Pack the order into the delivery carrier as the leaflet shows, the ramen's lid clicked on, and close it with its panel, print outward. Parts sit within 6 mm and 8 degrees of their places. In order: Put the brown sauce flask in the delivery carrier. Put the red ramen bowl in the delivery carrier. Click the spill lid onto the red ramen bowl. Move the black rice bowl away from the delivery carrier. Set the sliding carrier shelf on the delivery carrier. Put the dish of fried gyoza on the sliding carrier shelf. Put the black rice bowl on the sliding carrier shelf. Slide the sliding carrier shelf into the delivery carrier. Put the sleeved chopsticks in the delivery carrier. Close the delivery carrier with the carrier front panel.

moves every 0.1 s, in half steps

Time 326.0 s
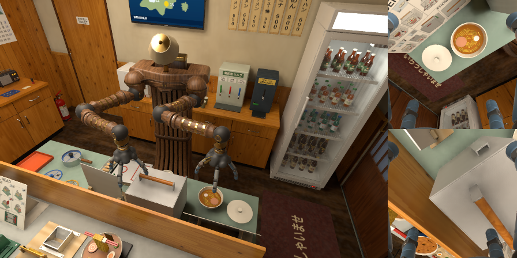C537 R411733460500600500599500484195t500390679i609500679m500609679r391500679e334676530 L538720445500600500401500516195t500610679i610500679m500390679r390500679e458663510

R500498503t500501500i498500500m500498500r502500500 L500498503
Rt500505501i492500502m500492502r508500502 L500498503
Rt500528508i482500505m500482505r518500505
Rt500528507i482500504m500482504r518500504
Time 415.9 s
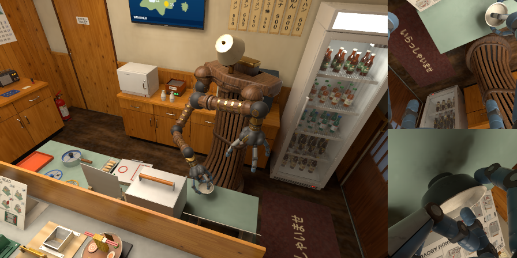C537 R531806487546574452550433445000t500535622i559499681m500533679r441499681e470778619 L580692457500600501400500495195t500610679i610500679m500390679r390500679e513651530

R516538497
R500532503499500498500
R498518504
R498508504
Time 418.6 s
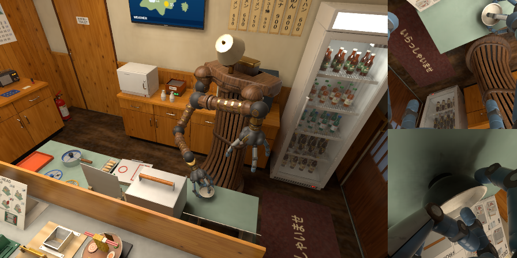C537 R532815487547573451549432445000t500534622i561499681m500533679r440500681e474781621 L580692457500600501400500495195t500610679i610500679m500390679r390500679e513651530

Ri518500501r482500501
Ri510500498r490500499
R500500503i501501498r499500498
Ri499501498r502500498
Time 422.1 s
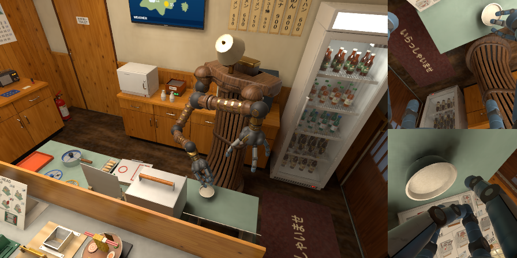C537 R534797493547573451549432445000t500515669i542500690m500533690r468504689e470779621 L580692457500600501400500495195t500610679i610500679m500390679r390500679e513651530

Rt500487506i509500500
Rt500487506i510500500
Rt500487505i512500500
Rt500487505i513500500
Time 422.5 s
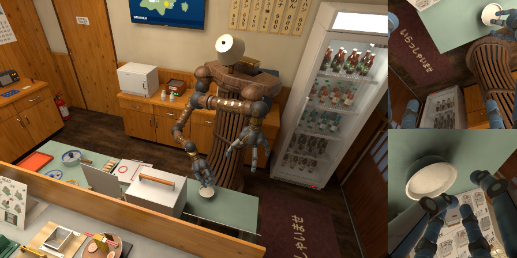C537 R534797493547573451549432445016t500498677i554500690m500533690r468504689e470779621 L580692457500600501400500495195t500610679i610500679m500390679r390500679e513651530

Rt500487504i513500500
Rt500487504i513500499
Rt500487503i513500499
Rt500487503i512500498
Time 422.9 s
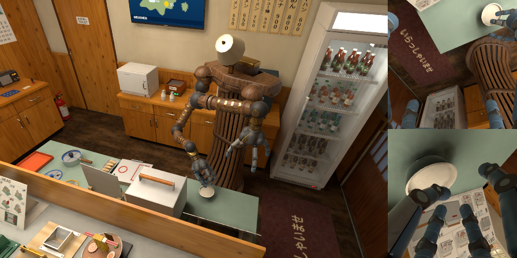C537 R534797493547573451549432445033t500480682i570500690m500533690r468504689e470779621 L580692457500600501400500495195t500610679i610500679m500390679r390500679e513651530

R497498503t500487502i513500498
R484496500500504497500t500487502i513500498
R466492498502512496500t500486501i514500497
R441484493503522492500t500486501i512500497
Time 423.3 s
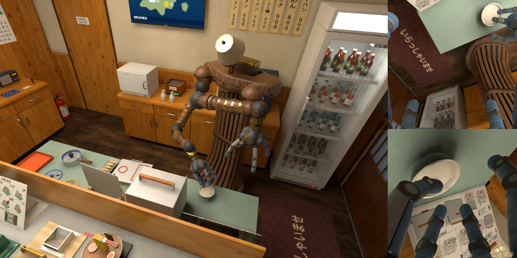C537 R530796492546573449545432442050t500463685i586500687m500533690r468504689e470779622 L580692457500600501400500495195t500610679i610500679m500390679r390500679e513651530

R420478493504528486500t500486500i512500496
R414476499505530485500t500487499i512500496
R415474503505532485500t500490499i513500496e487502522
R419472507504532483500t500497498i512500495e490504525
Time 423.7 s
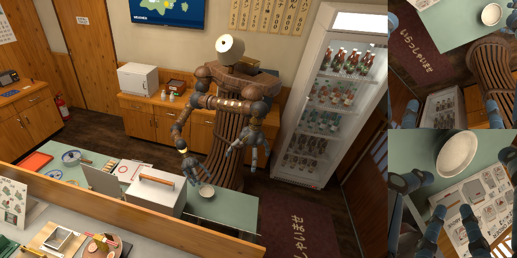C537 R512791491542570442523430432067t500446685i602500682m500533690r468504689e468780627 L580692457500600501400500495195t500610679i610500679m500390679r390500679e513651530

R421472513504532483500t500503497
R425474518504532483500t500507497
R428474521504532483500t500508496
R430472527503532482500i501500500
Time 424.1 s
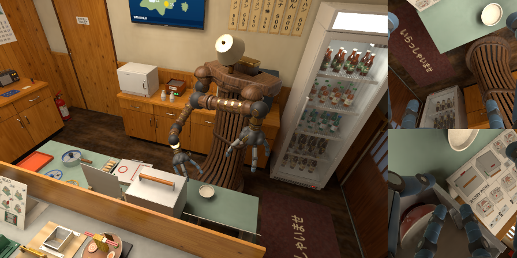C537 R494785493536567435496431427061t500452681i609500679m500533690r468504689e468783633 L580692457500600501400500495195t500610679i610500679m500390679r390500679e513651530

R433474530501530480500
R435474533501530480500
R437476534501530480500
R439478537501530480500e509512529
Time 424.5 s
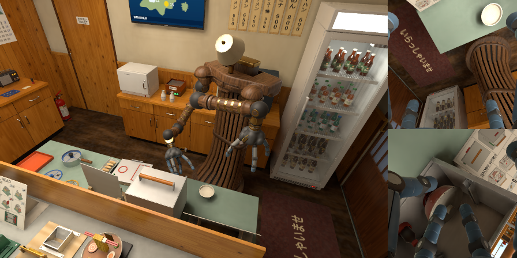C537 R479780500530563428469435431058t500455679i610500679m500533690r468504689e472787640 L580692457500600501400500495195t500610679i610500679m500390679r390500679e513651530

R441480539500528479500
R442482540499528477500
R443482542499528477500
R446484542499528477500
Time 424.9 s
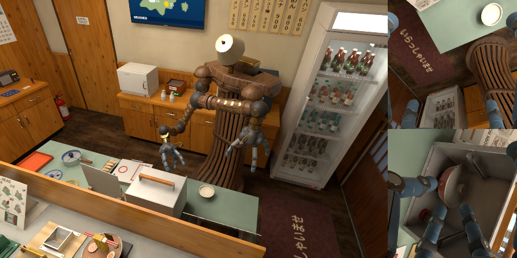C537 R466775508524558422444443440058t500455679i610500679m500533690r468504689e476791647 L580692457500600501400500495195t500610679i610500679m500390679r390500679e513651530

R446488542499528477500
R448492543499526477500
R450494546497526476500
R450496546497526476500
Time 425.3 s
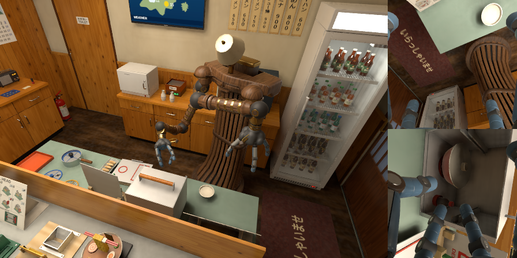C537 R454773517517553417423454455058t500455679i610500679m500533690r468504689e483795652 L580692457500600501400500495195t500610679i610500679m500390679r390500679e513651530

R450498546496526474500
R451500548495526476500
R453504547495524476500
R453508547493524474500
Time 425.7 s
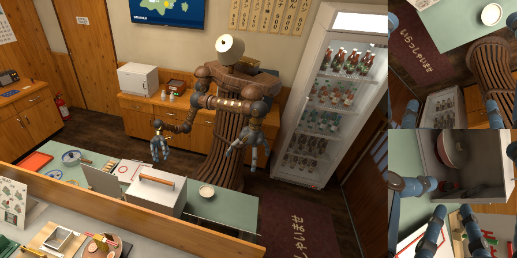C537 R443773527511547412409470472058t500455679i610500679m500533690r468504689e491798656 L580692457500600501400500495195t500610679i610500679m500390679r390500679e513651530

R453512547493524474500
R454514548493524474500
R456516547492522473500
R456520547492522473500
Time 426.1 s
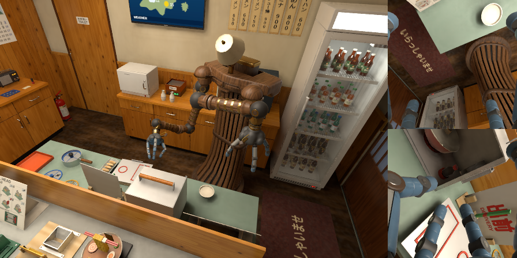C537 R432777537504541409401489491058t500455679i610500679m500533690r468504689e499800659 L580692457500600501400500495195t500610679i610500679m500390679r390500679e513651530

R456524547492522473500
R456526547492520473500
R457530545491520471500
R459534544489520472500
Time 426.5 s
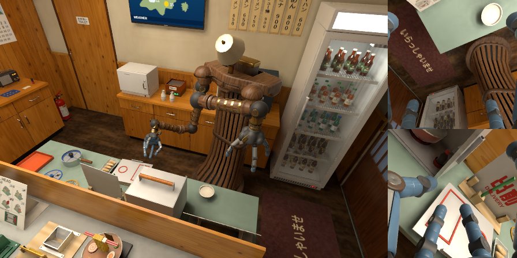C537 R421782547498534406401511506058t500455679i610500679m500533690r468504689e506801661 L580692457500600501400500495195t500610679i610500679m500390679r390500679e513651530

R459538544489520472500
R458540543489520472500
R458544543489518472500
R459548541488518471500
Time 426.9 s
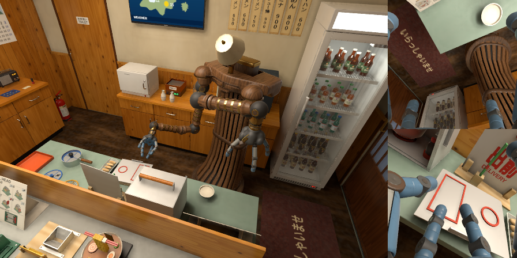C537 R412791556491527404407533518058t500455679i610500679m500533690r468504689e511802662 L580692457500600501400500495195t500610679i610500679m500390679r390500679e513651530

R459554541488518471500
R461558540486516472500
R459558538486516472500
R459562536485516471500
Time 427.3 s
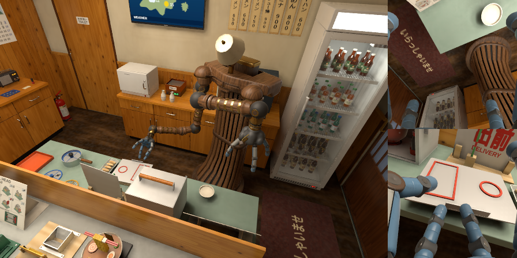C537 R402804565484520403420555524058t500455679i610500679m500533690r468504689e512802663 L579692457500600501400500495195t500610679i610500679m500390679r390500679e512651530

R461560534486514472500
R471548528490510479500
R482530519494508487500
R492514509
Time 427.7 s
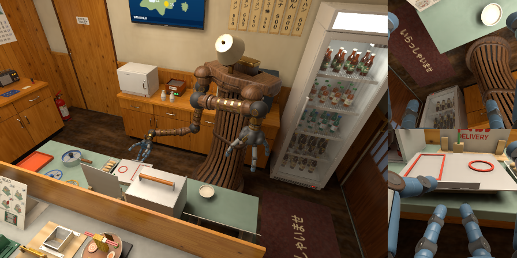C537 R395814570479515403433570525058t500455679i610500679m500533690r468504689e511802663 L579692457500600501400500495195t500610679i610500679m500390679r390500679e512651530

hold
hold
R503498500500500500500
hold
R502498499
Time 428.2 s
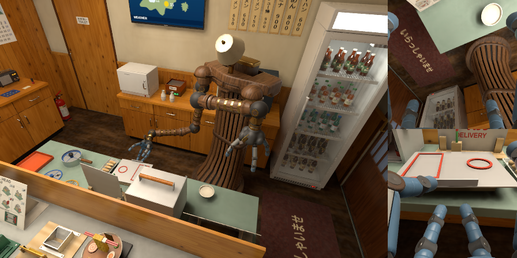C537 R395815571479515403433570525058t500455679i610500679m500533690r468504689e511802663 L579692457500600501400500495195t500610679i610500679m500390679r390500679e512651530

R501498489
R500496476500502500500
R494496457
R487496440
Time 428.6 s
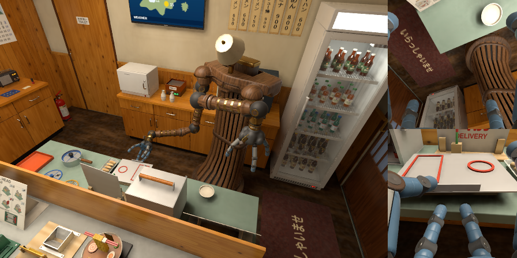C537 R394815565478515404433570526058t500455679i610500679m500533690r468504689e509802663 L579692457500600501400500495195t500610679i610500679m500390679r390500679e512651530

R486496430
R485496428e452492500
R485496428
R483496432
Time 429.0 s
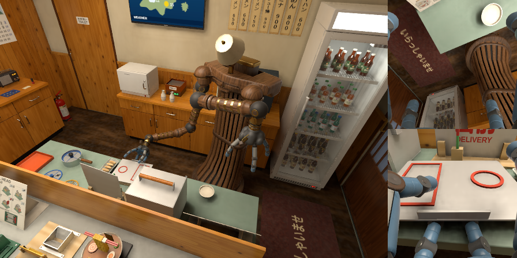C537 R390814549478515403433570526058t500455679i610500679m500533690r468504689e499800662 L579692457500600501400500495195t500610679i610500679m500390679r390500679e513651530

R489496430
R487496437
R491496450
R492496464
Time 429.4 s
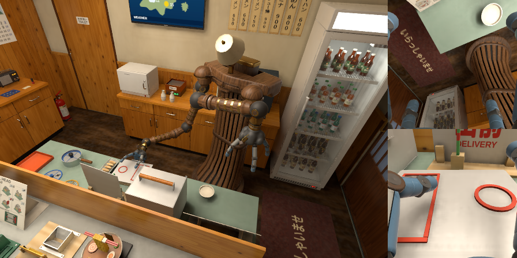C537 R387814535479515403433570526058t500455679i610500679m500533690r469503689e490798659 L579692457500600501400500495195t500610679i610500679m500390679r390500679e512651530

R497498476
R500498484
hold
hold
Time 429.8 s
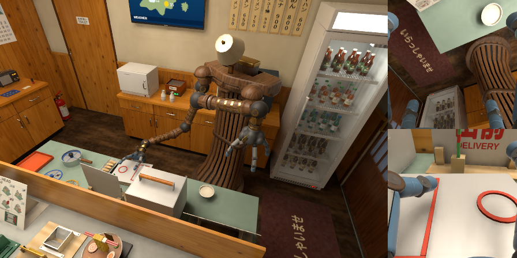C537 R386814532478515404434570526058t500455679i610500679m500533690r469503689e488797658 L579692457500600501400500495195t500610679i610500679m500390679r390500679e513651530

R501498502
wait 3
R503498500
hold
hold
Rt500510503
R502498499t500513501
Rt500514500
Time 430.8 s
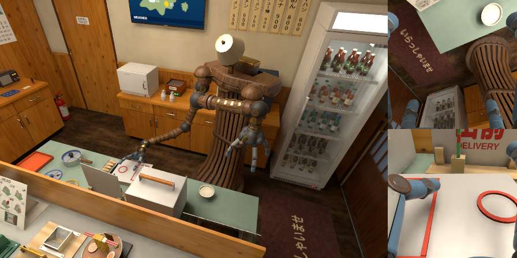C537 R386814531478515404433570526050t500464681i610500679m500533690r469503689e488797658 L579692457500600501400500495195t500610679i610500679m500390679r390500679e513651530

R503498500t500516498
Rt500516497
Rt500518495
Rt500519492
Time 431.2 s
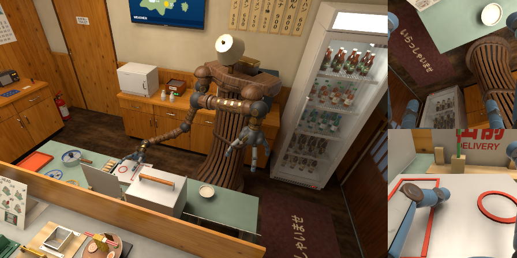C537 R386814531478515404433570526029t500484677i610500679m500533690r469503689e488797658 L579692457500600501400500495195t500610679i610500679m500390679r390500679e513651530

Rt500519491
Rt500519490
Rt500513493
Rt500512490
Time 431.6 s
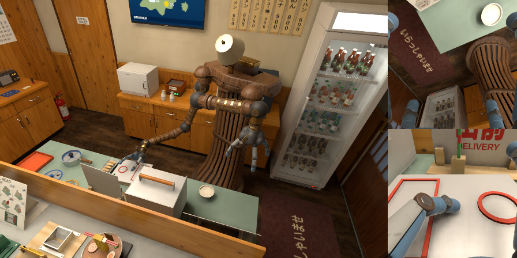C537 R387814531478515403433570525009t500504670i610500679m500533690r469503689e488797658 L580692457500600501400500495195t500610679i610500679m500390679r390500679e513651530

Rt500513489
Rt500511491
R500500503
R500498503t500508493
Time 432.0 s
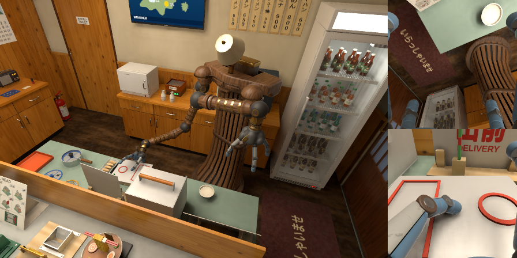C537 R387813531479513403433570524007t500507668i610500679m499533690r469504689e488797658 L580692457500600501400500495195t500610679i610500679m500390679r390500679e513651530

R498492504t500505495
R498484507
R500472506500500500500
R500460503497500500500t500501497
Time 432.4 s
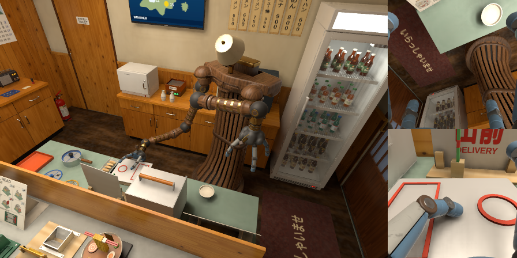C537 R386810532478513403433570524005t500510664i610500679m498535690r467505690e488797658 L579692457500600501400500495195t500610679i610500679m500390679r390500679e513651530

R501454502496500501500t500498499
R503456500494500502500t500496500
R503466500t500499498
R501476502496500501500t500504496
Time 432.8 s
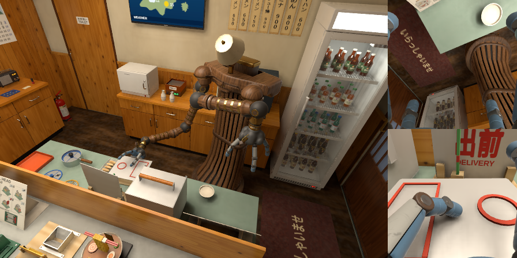C537 R386802532478510403433571522007t500508662i610500679m498535690r467505690e489797658 L579692457500600501400500495195t500610679i610500679m500390679r390500679e513651530

Rt500505498
hold
Rt500504495
Rt500500498
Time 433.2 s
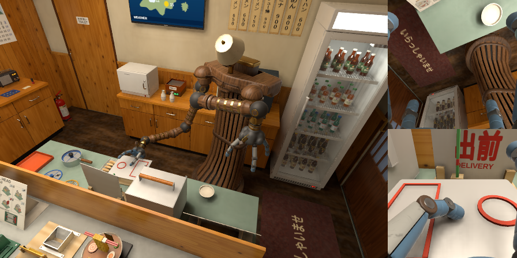C537 R386801532478509403433571521004t500512659i610500679m497536690r467506690e489797658 L579692457500600501400500495195t500610679i610500679m500390679r390500679e513651530

R503494503t500497500
R505490509t500497500
R508482522t500499499
R513472539t500504495
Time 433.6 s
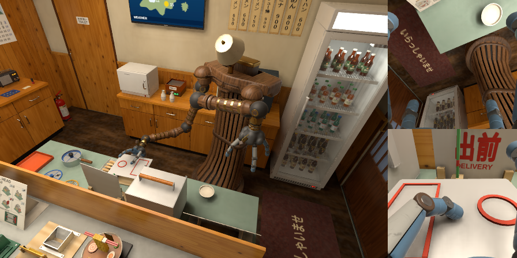C537 R387798535478509403433571522006t500510659i610500679m497535690r467505690e490798659 L579692457500600501400500495195t500610679i610500679m500390679r390500679e513651530

R518464551
R517470544
R511478528t500506496
R505488512t500508492
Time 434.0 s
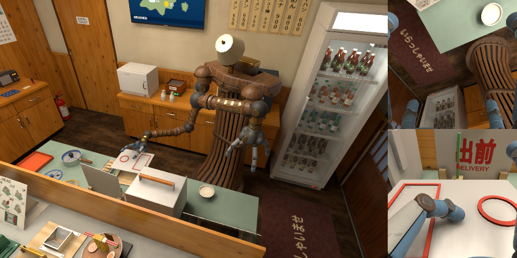C537 R390793543478509403433571522004t500513656i610500679m497537691r466506690e496800661 L580691457500600501400500495195t500610679i610500679m500390679r390500679e513651530

Rt500510489
Rm503495499r502497500
Rt500507491
Rt500504495
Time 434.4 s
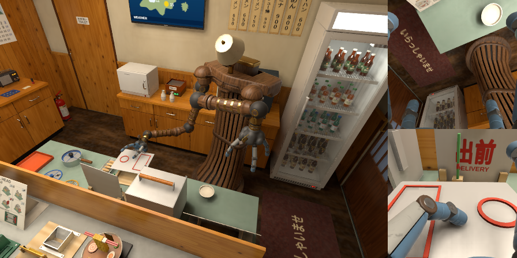C537 R390793543478509403433571521002t500517653i610500679m494539691r464508690e496800661 L579692457500600501400500495195t500610679i610500679m500390679r390500679e513651530

B495504501
B487510502
R507494502 B478518504
B470524506
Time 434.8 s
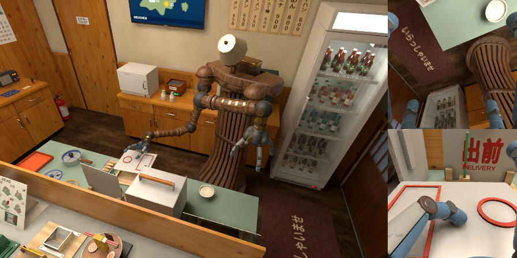C537 R398794542479509403433571521002t500517653i610500679m494539691r464508690e503800661 L589691458501600501400501494195t500610679i610500679m500390679r390500679e520650530

B463530507
B457535508
B453538509
B450540509
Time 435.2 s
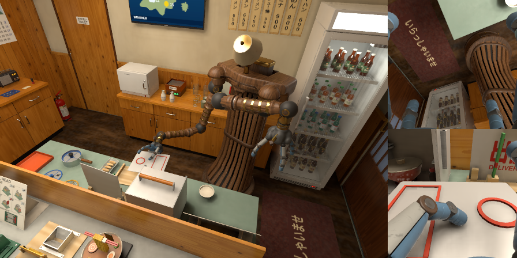C537 R426793540482509402432571519002t500517653i610500679m494539691r464508690e526800661 L619692460500600501400500491195t500610679i610500679m500390679r390500679e546650530

B449540510
B450540510
B452538509
B456535508
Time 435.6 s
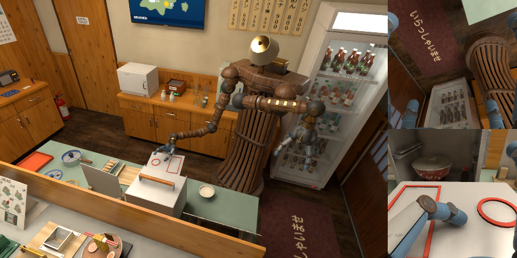C537 R457793538484509402431571517002t500517652i610500679m494539691r464508690e553800662 L652692463500600501401500488195t500610679i610500679m500390679r390500679e577651532

B462530507
B469525506
B477519505
B486512503
